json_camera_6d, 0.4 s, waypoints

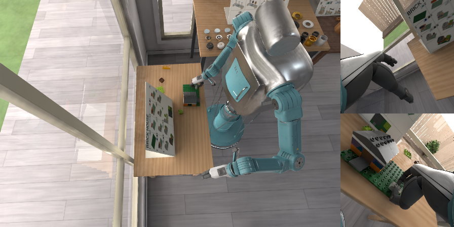R 205 -213 1499, 2 37 93, -100 4 1, 4, tips 18 33 107, 18 58 108, 7 45 63. L 232 314 1000, 2 37 93, 97 -25 7, 96, tips 15 12 123, 21 -106 124, 4 -106 125. Base. Camera 1332, -2 -37 -93
{"right": {"position": [0.205, -0.213, 1.499], "rotation": [0.030, 0.926, -0.375, -0.999, 0.036, 0.010], "gripper": 0.004, "thumb": [0.018, 0.033, 0.107], "index": [0.018, 0.058, 0.108], "middle": [0.007, 0.045, 0.063]}, "left": {"position": [0.232, 0.314, 1.000], "rotation": [-0.259, -0.894, 0.366, 0.966, -0.249, 0.074], "gripper": 0.096, "thumb": [0.015, 0.012, 0.123], "index": [0.021, -0.106, 0.124], "middle": [0.004, -0.106, 0.125]}, "base": [0.000, 0.000, 0.000]}

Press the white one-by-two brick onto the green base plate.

{"right": {"position": [0.206, -0.210, 1.509], "rotation": [0.030, 0.927, -0.375, -0.999, 0.036, 0.010], "gripper": 0.000, "thumb": [0.019, 0.044, 0.101], "index": [0.020, 0.047, 0.101], "middle": [0.007, 0.045, 0.063]}, "left": {"position": [0.232, 0.314, 1.000], "rotation": [-0.259, -0.894, 0.366, 0.966, -0.249, 0.074], "gripper": 0.096, "thumb": [0.015, 0.012, 0.123], "index": [0.021, -0.106, 0.124], "middle": [0.004, -0.106, 0.125]}, "base": [0.000, 0.000, 0.000]}
